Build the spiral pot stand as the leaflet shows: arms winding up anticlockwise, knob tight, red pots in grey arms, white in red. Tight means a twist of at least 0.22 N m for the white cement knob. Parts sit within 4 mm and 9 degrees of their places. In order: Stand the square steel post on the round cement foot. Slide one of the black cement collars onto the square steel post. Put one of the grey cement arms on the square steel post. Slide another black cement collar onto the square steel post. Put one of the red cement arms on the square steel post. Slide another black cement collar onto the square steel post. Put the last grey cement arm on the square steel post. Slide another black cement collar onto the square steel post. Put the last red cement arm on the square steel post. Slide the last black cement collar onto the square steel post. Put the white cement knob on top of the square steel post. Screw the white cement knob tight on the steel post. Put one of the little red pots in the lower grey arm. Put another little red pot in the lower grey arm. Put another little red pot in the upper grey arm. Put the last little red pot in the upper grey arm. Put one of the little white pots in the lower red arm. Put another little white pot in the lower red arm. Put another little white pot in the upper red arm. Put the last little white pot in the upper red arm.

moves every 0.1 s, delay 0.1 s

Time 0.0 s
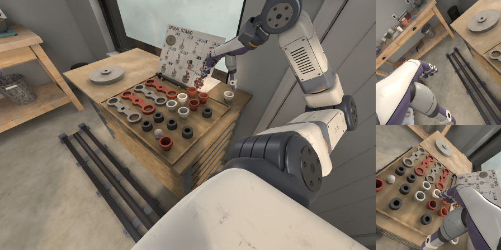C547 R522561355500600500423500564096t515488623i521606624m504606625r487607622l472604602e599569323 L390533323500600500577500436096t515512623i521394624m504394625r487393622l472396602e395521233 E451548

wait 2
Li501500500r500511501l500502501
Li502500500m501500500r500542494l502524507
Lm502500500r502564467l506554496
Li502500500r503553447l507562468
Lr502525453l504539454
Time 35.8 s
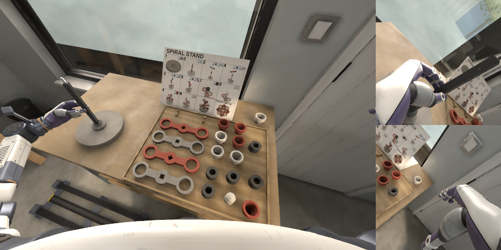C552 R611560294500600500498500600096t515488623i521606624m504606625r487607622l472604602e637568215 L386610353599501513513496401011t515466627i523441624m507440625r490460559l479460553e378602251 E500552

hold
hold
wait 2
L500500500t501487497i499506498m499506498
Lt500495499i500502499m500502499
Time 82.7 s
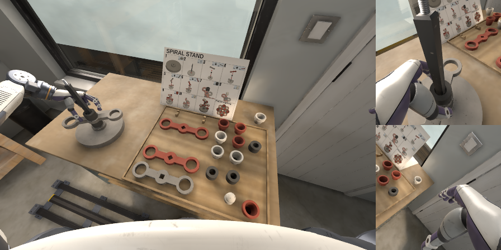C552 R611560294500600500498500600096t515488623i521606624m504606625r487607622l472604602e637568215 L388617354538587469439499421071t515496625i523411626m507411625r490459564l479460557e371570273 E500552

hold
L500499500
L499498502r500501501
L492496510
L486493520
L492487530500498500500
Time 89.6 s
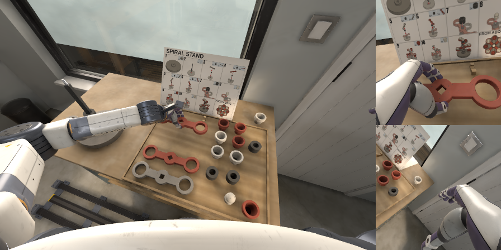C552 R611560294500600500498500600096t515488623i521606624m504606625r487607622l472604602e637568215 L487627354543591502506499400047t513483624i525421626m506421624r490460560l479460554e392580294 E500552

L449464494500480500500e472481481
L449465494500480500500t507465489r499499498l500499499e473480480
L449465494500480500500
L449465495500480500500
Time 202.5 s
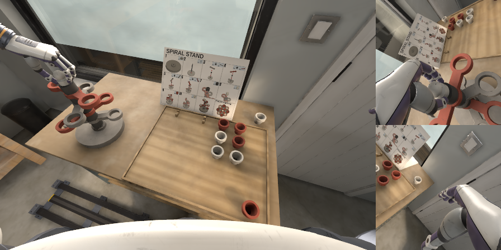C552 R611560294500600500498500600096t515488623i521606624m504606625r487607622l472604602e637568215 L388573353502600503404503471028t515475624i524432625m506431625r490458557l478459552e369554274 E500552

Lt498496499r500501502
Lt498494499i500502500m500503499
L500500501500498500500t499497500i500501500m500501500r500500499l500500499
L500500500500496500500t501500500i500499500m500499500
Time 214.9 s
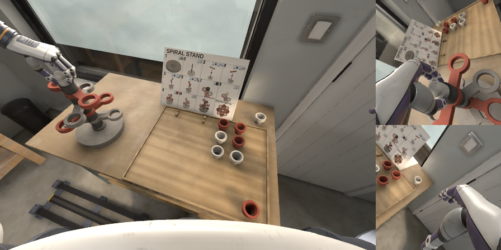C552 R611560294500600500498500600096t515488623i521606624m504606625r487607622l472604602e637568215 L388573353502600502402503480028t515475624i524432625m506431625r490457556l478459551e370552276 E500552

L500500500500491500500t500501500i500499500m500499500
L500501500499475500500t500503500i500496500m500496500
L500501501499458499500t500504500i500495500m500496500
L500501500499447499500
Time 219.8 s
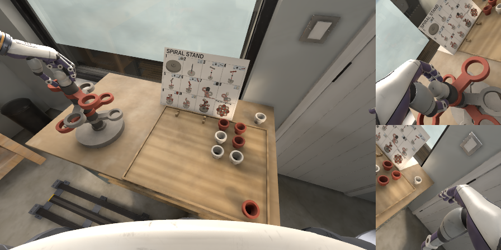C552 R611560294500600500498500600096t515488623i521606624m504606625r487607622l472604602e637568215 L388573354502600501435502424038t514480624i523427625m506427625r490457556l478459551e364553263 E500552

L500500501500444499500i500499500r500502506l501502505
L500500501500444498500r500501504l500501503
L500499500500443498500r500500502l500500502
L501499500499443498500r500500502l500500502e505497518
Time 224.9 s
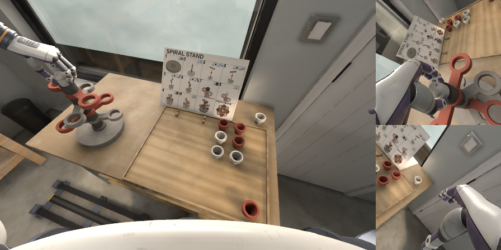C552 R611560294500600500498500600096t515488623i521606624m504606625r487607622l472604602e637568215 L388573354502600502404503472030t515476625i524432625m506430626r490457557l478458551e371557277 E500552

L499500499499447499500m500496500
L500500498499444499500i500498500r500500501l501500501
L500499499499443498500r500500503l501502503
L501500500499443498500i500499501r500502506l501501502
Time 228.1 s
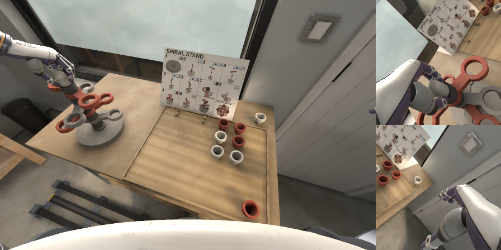C552 R611560294500600500498500600096t515488623i521606624m504606625r487607622l472604602e637568215 L388574354502600502420503440028t516474624i524432625m506431625r491460558l479460553e365558265 E500552

L501499501501536500500
L501499500500518500500t498490498i500504499m500506498r499499499l500499499
Lt498491498i500503499m500505499r500499499
Lt499493498i500502499m500504498
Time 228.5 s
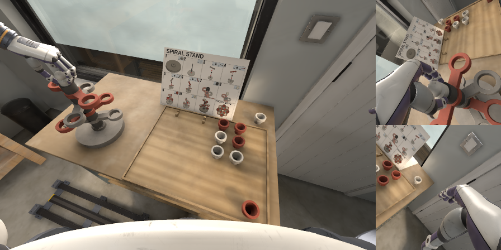C552 R611560294500600500498500600096t515488623i521606624m504606625r487607622l472604602e637568215 L388573354502600502403503477028t515475624i524433625m506431625r490459557l478459551e371558277 E500552

Lt499494499m500504499r500498499
Lt499495499i499501500m500503499r500499500l500500501
L501499501500498500500t499497500i500501500m500502500
L501500500500496500500t500499500i500500501m500501500r500501500l500500499
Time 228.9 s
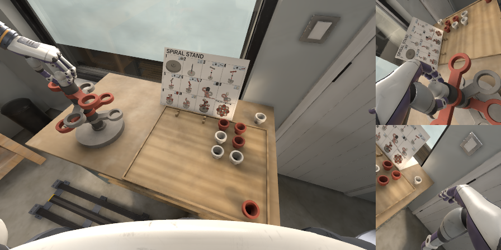C552 R611560294500600500498500600096t515488623i521606624m504606625r487607622l472604602e637568215 L388573354502600502403503477029t515475624i524432625m507431626r490458556l478459552e372558278 E500552

L500500500500484500500t500502500i500498500m500498500l500500499
L499500500499467499500t500503500i500496500m500495500e482500468
L499500500499452499500t500504500i500495500m500494500
L500500499499446498500i500496500m500496500
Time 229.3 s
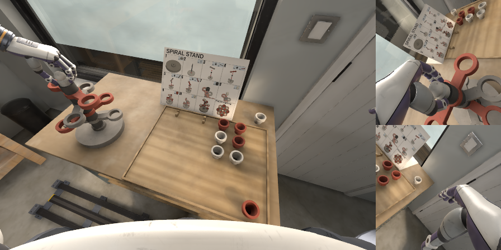C552 R611560294500600500498500600096t515488623i521606624m504606625r487607622l472604602e637567215 L388573354502600502413502451035t515478625i524429625m507428626r490459556l478459551e369558272 E500552

L501500499499445498500r500500503l500500502
L501500500499445498500r500501504l501501503
L500501500499445499500r500499505l501502506
L500500500499445499500r500501506l501501504
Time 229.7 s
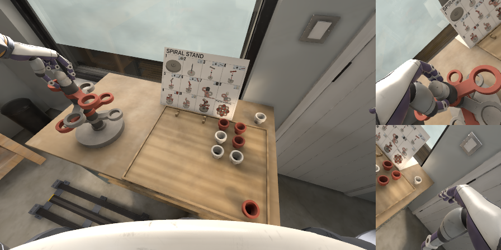C552 R611559294500600500498500600096t515488623i521606624m504606625r487607622l472604602e637567215 L388573354502600501466502406040t515481625i524426625m507425626r490459559l478459553e362556258 E500552

L500500500499445499500l500500503
L500499501499445499500r500502503l500500502
L500499501500455499500r500500502
L500500501500474499500l500500502
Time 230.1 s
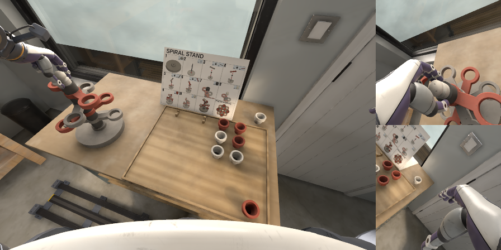C552 R611559294500600500498500600096t515488623i521606624m504606625r487607622l472604602e637567215 L388573354503600502535501406040t515481625i524426625m507425626r490460565l478460557e362556258 E500552

L500500500
L500500500499498500500r500500501l500500501
Ll501501501
hold
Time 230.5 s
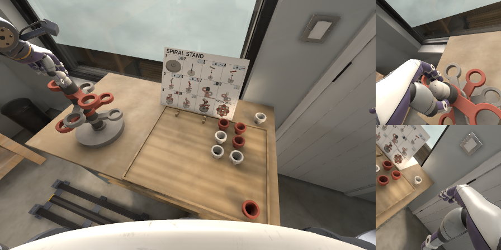C552 R611559294500600500498500600096t515488623i521606624m504606625r487607622l472604602e637567215 L388573354503600503549501413040t515481625i524426625m507425626r490460566l478460559e364557262 E500552

L500501500t500494500i500505500m500506500
L500501500500501500500
L500501499500503500500i500505500m500506500
L500500499500504500500t500492498i499504499m500504498r500500499l500500499
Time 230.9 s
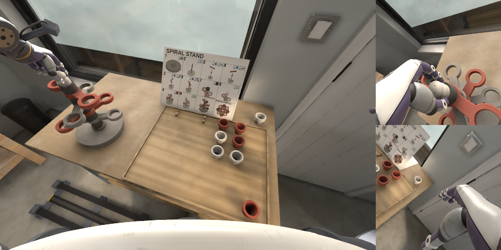C552 R611560294500600500498500600096t515488623i521606624m504606625r487607622l472604602e637567215 L388573354503600502548501412031t515477625i524430626m507430626r490460566l479461560e364557262 E500552

L500500500500508500500t501486496i499507498m499506497r500500497l500500497
L500500500500524501500t501485496i499507498m499507497l501500497
L500500500501543501500i499507499r500500497
L499500500502556501500t500485496i499508498m500508498r500500497l501499497e494495483
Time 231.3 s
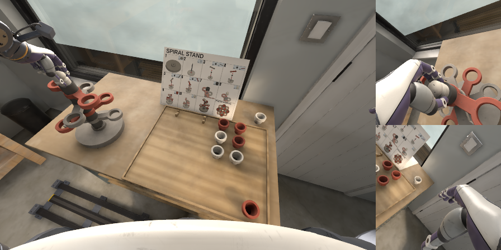C552 R611560294500600500498500600096t515488623i521606624m504606625r487607622l472604602e637567215 L388573354503600501530500404027t516474624i524432625m506431625r490460564l479461557e363556260 E500552

L499499500502559500500r500500497
L499499500502559501500i499507498r500500497
L500499501502559501500t499487497m501507498r500500497l500500498
L500499501502560501500t498488497i499506499m501506498l500500498
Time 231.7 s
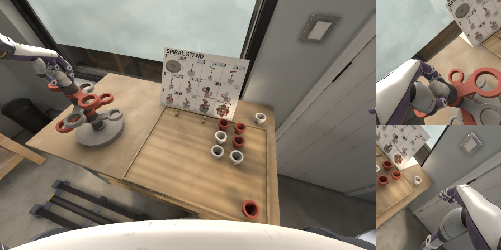C552 R611560294500600500498500600096t515488623i521606624m504606625r487607622l472604602e637568215 L388574353502600501456502410027t517474624i524432625m506432625r491460560l479460554e362556257 E500552

L500499500502557500500t497489497r500499497l500500498
L501499500502539500500t497490498i499505499m500505499l500499498
L501499500501518500500t496491498m500504499
L501499500500505500500t496492498i500504499r499499499
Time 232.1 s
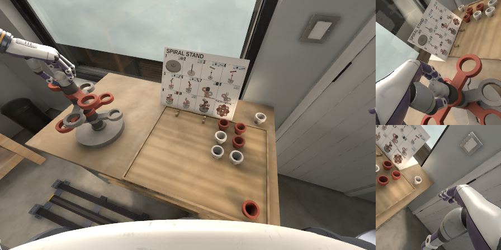C552 R611560294500600500498500600096t515488623i521606624m504606625r487607622l472604602e637568215 L388573353502600503412503452027t517474624i523432625m506431625r491459557l479459552e367559270 E500552

Lt496493498i500503499m500503498l500499499
Lt496494499i500502500m500503499r499498499
Lt496495499i500501500
Lt496493498l500500501
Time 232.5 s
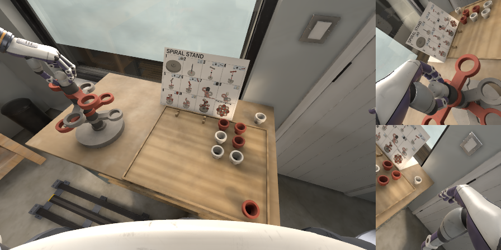C552 R611560294500600500498500600096t515488623i521606624m504606625r487607622l472604602e637568215 L388573354503600502412503453028t516475624i524433625m506431625r490458556l478458551e368559271 E500552

L500500500t497495498m500503499l500500501
L500500500500497500500t499498500m500501500l500500501
L500500500500492500500t500501500i500499500m500499500r500501500l500500499
L499500500499476500500t500503500i500496500m500497500
L499500500499461499500t500505500i500494500m500495500e485494468
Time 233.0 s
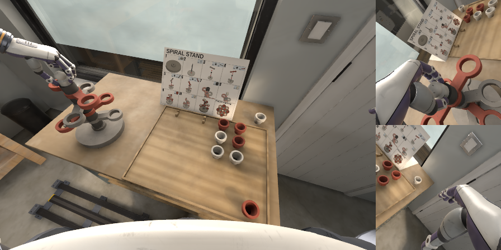C552 R611560294500600500498500600096t515488623i521606624m504606625r487607622l472604602e637568215 L388573354502600502415503448030t516476624i524432625m506430626r490458556l478458551e367559270 E500552

L500500500499451499500
L500500499499448499500i500497500l501500501
L501500500499448499500r500501504l501501504
L501500500499448498500l500501503
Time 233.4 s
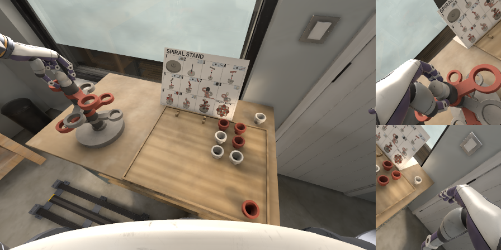C552 R611560294500600500498500600096t515488623i521606624m504606625r487607622l472604602e637568215 L388573354502600501462502408039t516480624i524427625m506426626r490459556l478458551e362557259 E500552

L501501501499447498500r500501507l501502505
L500500500499450499500t499500500l500500503
L500499501500466499500r500500504l500500503
Lr500500502l500500502
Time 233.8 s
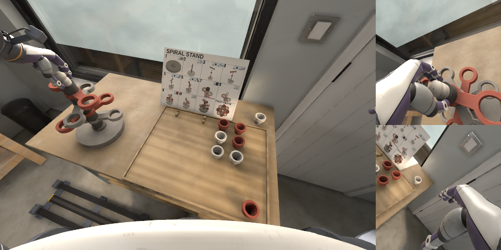C552 R611560294500600500498500600096t515488623i521606624m504606625r487607622l472604602e637568215 L388573354503600502530501405040t515481624i524426625m506426626r490460564l478460556e362556258 E500552

Lr500500502
Ll500500501
Ll500500501
hold
Lt500495500i500505500m500506500l501501502
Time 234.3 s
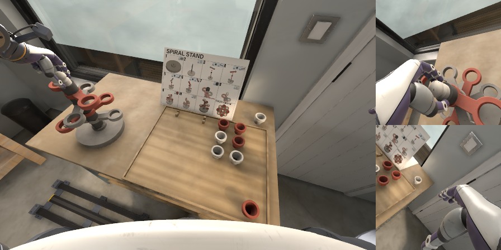C552 R611560294500600500498500600096t515488623i521606624m504606625r487607622l472604602e637568215 L388573354503600502532501405040t515481624i524426625m506426626r490460566l478460558e362556259 E500552

Ll501501501
L500500500500502500500t500495500i500505500
L500500500500504500500i500501499m500501499
L500500500500507500500t501489498i499504499m500504498r500500498l500500498
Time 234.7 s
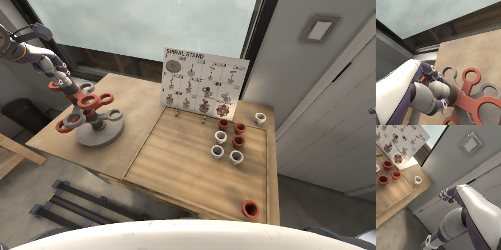C552 R611560294500600500498500600096t515488623i521606624m504606625r487607622l472604602e637568215 L388573354503600502531501405031t515477625i524431625m506431626r490460566l479461559e362556259 E500552

L500501500500519501500t501484496i499506498m500506497r500500497l501500497
L500500500501533501500t501486496
L500500500501543501500t500486497i499507499m500507499r500500497l501499497
L500500500501545501500t499488497i499508499m500506499r500500497
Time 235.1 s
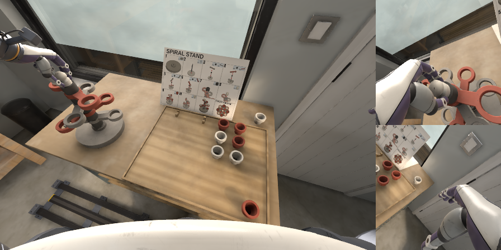C552 R611560294500600500498500600096t515488623i521606624m504606625r487607622l472604602e637568215 L388574354503600502502502400027t517474624i523431625m506432624r490460563l479461557e362556257 E500552

L501500500501546501500t498486496i499510498m500507498l500500498
L501500500502543501500m500506498r500500497l500500498e504501513
L501500500502529500500t497488497i500508498m500505498l500500498
L501500500501514500500t496489498i500507499m500503499r500499497l500499498
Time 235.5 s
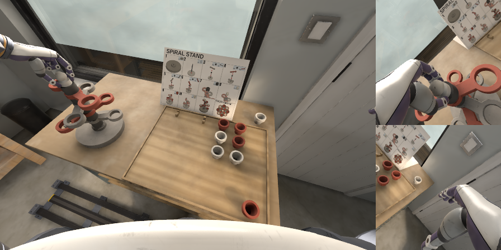C552 R611560294500600500498500600096t515488623i521606624m504606625r487607622l472604602e637568215 L388573354502600502449503414027t518474624i523431625m506434625r490460560l479460554e362557258 E500552

Lt495490498i500506499l500499498
Lt495491498r500499498
Lt495493498i500505499m501501500r500499499l500499499
L501500499500499500500t498496499i500503500m500501500
L501500499500496500500t501500500i499500500m500501500r500500501l500500501
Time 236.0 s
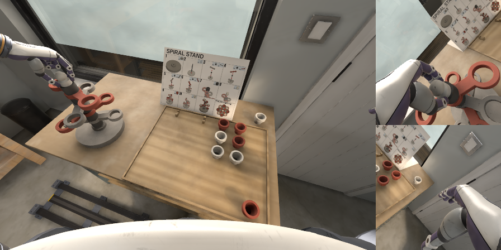C552 R611560294500600500498500600096t515488623i521606624m504606625r487607622l472604602e637568215 L388573354503600502444504417028t516475624i524430625m506434625r490459557l478459552e363557260 E500552

L501500499499487500500t502502500i500498500m500498500
L500500500499475500500t501504500i500496500m500496500
L500500500499465500500t501505500i500494500m500493500r500500502l500500501
L500500500499461499500t499504500i500497500m500493500r500500503l500500503
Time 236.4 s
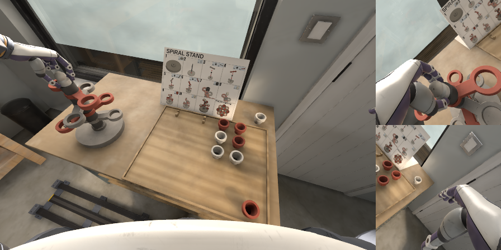C552 R611560294500600500498500600096t515488623i521606624m504606625r487607622l472604602e637568215 L388573354503600502462503407034t517478624i523428626m506431625r490459558l478459553e362556258 E500552

L500499500500468499500m501496500r500500504l501502505
L500500500500482500500
L500500500t499500500l500500502
L500500500500499500500r500500502l500500502
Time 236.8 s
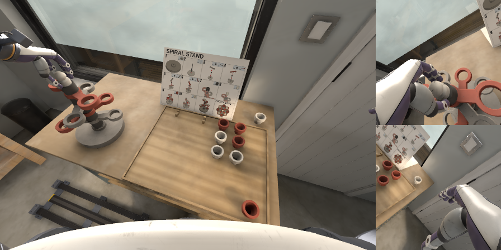C552 R611560294500600500498500600096t515488623i521606624m504606625r487607622l472604602e637568215 L388573354503600502496502400041t516481624i523425626m506425625r490459562l479461557e361555255 E500552

hold
L500500500r500500502
Lt500495500i500506500m500505500r500501503l500500501
L500500500500501500500
L500500500500502500500t500495500i500506500m500505500
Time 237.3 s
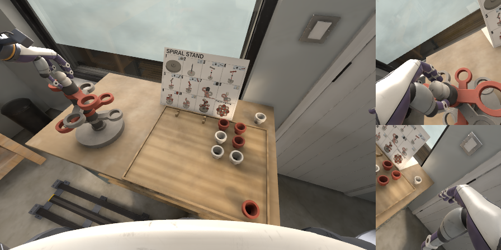C552 R611560294500600500498500600096t515488623i521606624m504606625r487607622l472604602e637568215 L388573354503600502497503400039t515480624i523426626m506426625r490459565l478461559e361555255 E500552

L500500500500503500500m500501500
L500500500500506500500t500489497i500506498m500504498r500499498l501500499
L500500500500516501500t501484496i499507498m500506498r500500497l501500497
L500500500500524501500t500492498i500503499m500503499
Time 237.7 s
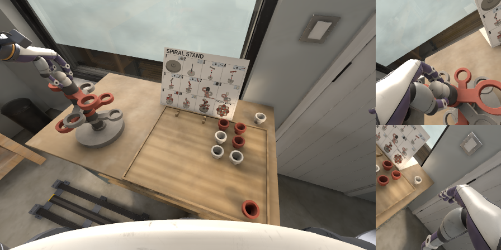C552 R611560294500600500498500600096t515488623i521606624m504606625r487607622l472604602e637568215 L388573354503600502493503400030t516476624i524432626m506431625r490460566l478461559e361555255 E500552

L500500501501521500500t499492498i499504499r500500497
Lt497491498i499505499m500503499r500500497l500500498
Lt496488497i499506498m500504498l500500498
Lt495486496i500507498m500505498r500500497l500499498
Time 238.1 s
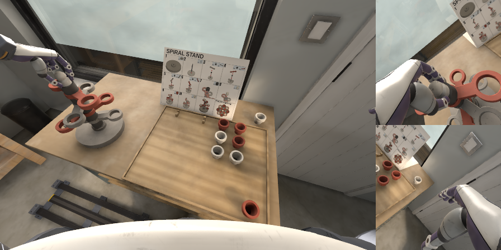C552 R611560294500600500498500600096t515488623i521606624m504606625r487607622l472604602e637568215 L388573354503600502469503405028t519475624i523432625m506432625r491460562l479460556e362556256 E500552

L499500500t495484496i500508498m500506498r500500497l501499498
L499500500500499500500t498492498i500504499m500503499r500500499l500500499
L500500500500496500500t500501500i499500500m500500501r500500502l500501501
L500500500499484500500t500503500i499497500m500498500r500500502
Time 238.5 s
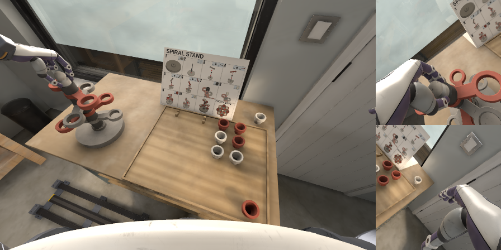C552 R611560294500600500498500600096t515488623i521606624m504606625r487607622l472604602e637568215 L388573354503600502470503405028t519475624i524432625m506432624r491460559l479460554e361556256 E500552

L500500500498465500500t500504500i499496500m500496500
L500500500498449499500
L501500500499442499500i500498500
L500500501499441499500e510501528
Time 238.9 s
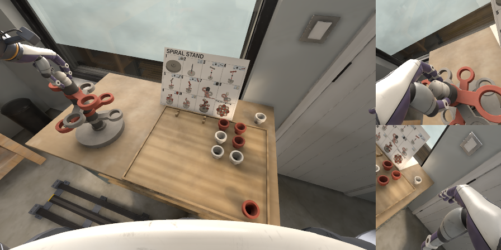C552 R611560294500600500498500600096t515488623i521606624m504606625r487607622l472604602e637568215 L388573354503600501517501401036t519479624i523428625m506428624r491460561l479461555e362556256 E500552

L500500501499441499500i500499500
L500499501499452500500t498501500i501498500m500499500r500500502l500500502
L501500500499473500500t497501500
hold
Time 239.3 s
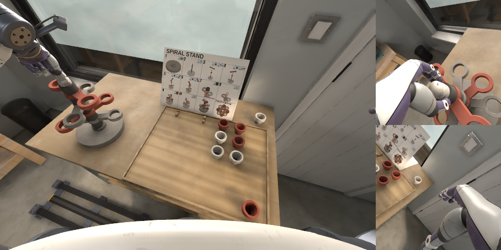C552 R611560294500600500498500600096t515488623i521606624m504606625r487607622l472604602e637568215 L388573354503600503576500434038t518480624i523427625m506427625r491460562l479461556e366556267 E500552

Lr499500502l500500502
Lm500499501
L500500500r500500502l500500502
Lt499501500
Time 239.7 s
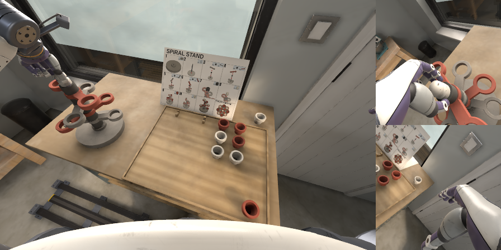C552 R611560294500600500498500600096t515488623i521606624m504606625r487607622l472604602e637568215 L388573354503600503578499437039t516480624i524426625m506426625r490460565l478461558e367557270 E500552

Lt499496500i500504500m500505500r500499501
hold
Lm500505500
Lt500497500i500504500m500505500
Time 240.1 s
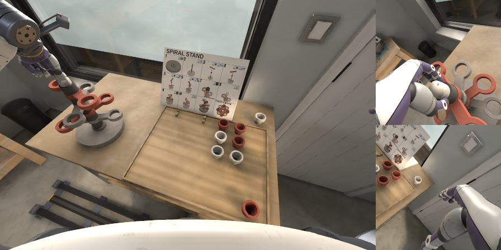C552 R611560294500600500498500600096t515488623i521606624m504606625r487607622l472604602e637568215 L388573354503600503578499437032t515477624i524429625m506430625r490460566l478461559e367557270 E500552

Lt500497501m500505500
Lt500502500i500504500m500500499
Lt501489497i499504499m500506497r500500499
Lt502475492i498510497m500512495r500500497l501500497
Lt503470490i498512496m499515495
Lt502472491r500500497
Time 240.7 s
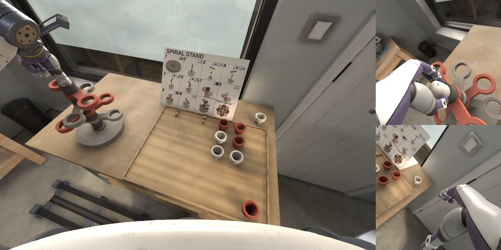C552 R611560294500600500498500600096t515488623i521606624m504606625r487607622l472604602e637568215 L388573354503600502577499437027t515474624i523432625m506432625r490460564l479461558e367557270 E500552

L500500500500511500500i499513497m499515495r500500497l501499498
L500500500500533501500t503469489i498515496m500517494l501499498
L499500499501552501500t503468488m500518493r500500497l500500498
L499500499502560501500t501468487i498515495r500500497l500500498
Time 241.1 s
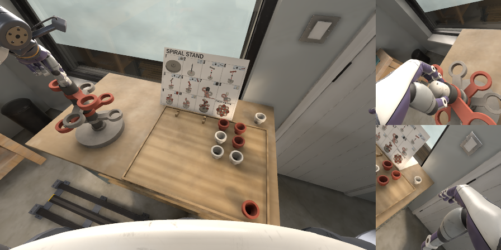C552 R611560294500600500498500600096t515488623i521606624m504606625r487607622l472604602e637568215 L388573354503600501551500414025t521473624i523433625m505434625r490460560l479460555e364556263 E500552

L500500500502555501500t496468487m501515493l500500498
L501500501502543501500
L502500501502528500500t491470488i498517495m501514494r500499498l500499498
hold
